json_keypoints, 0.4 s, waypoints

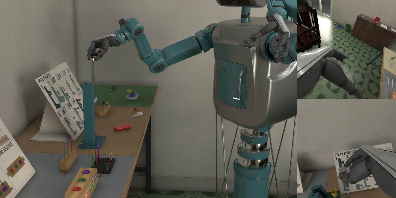R 697 -206 343, 62 45 -64, 58 -82 -1, 7, tips 15 29 124, 16 61 125, 6 39 74. L 347 428 442, 78 -1 -62, 25 -91 33, 96, tips 15 12 123, 21 -106 124, 4 -106 125. Base. Camera 1232 1482 628, -41 -88 -25, -91 42 0
{"right": {"points": [622.1, -259.7, 420.4, 689.0, -195.2, 343.4, 704.3, -216.9, 343.1], "thumb": [15.0, 28.6, 124.2], "index": [15.6, 61.0, 125.1], "middle": [6.0, 39.3, 74.0]}, "left": {"points": [253.1, 428.5, 516.1, 361.7, 374.7, 460.6, 332.6, 480.3, 422.6], "thumb": [15.1, 11.9, 123.1], "index": [21.2, -105.6, 124.3], "middle": [4.1, -106.2, 125.3]}, "base": [0.0, 0.0, 0.000]}

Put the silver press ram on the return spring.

{"right": {"points": [652.6, -217.1, 430.5, 714.4, -147.9, 353.7, 727.7, -162.9, 353.5], "thumb": [16.5, 46.3, 118.6], "index": [18.4, 44.4, 118.9], "middle": [5.9, 39.1, 73.9]}, "left": {"points": [253.2, 428.6, 516.0, 361.7, 374.6, 460.6, 332.7, 480.3, 422.4]}}
